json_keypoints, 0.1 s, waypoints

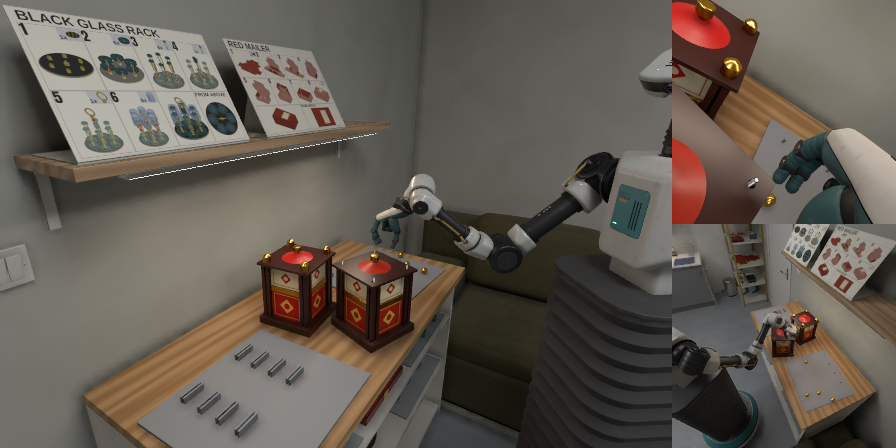R 561 -353 262, 1 0 -100, 72 -70 1, 41, tips 15 19 124, 24 75 125, 6 74 125, -10 41 65, -22 40 58. Base. Camera 790 782 724, -5 -94 -33, -100 6 0
{"arm": {"points": [559.3, -352.4, 381.8, 539.2, -331.8, 261.4, 582.6, -374.1, 262.2], "thumb": [15.4, 19.1, 123.9], "index": [23.6, 74.8, 125.4], "middle": [6.4, 74.4, 124.8], "ring": [-10.1, 40.6, 65.3], "little": [-22.0, 39.7, 58.4]}, "base": [0.0, 0.0, 0.000]}

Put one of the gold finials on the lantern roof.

{"arm": {"points": [545.3, -378.2, 364.1, 523.6, -359.0, 243.8, 569.6, -398.4, 244.5], "thumb": [15.5, 18.8, 123.9], "index": [23.6, 75.2, 125.4], "middle": [6.4, 73.7, 124.8], "ring": [-10.2, 40.6, 65.5], "little": [-21.8, 40.0, 58.2]}, "base": [1.0, 0.1, 0.000]}
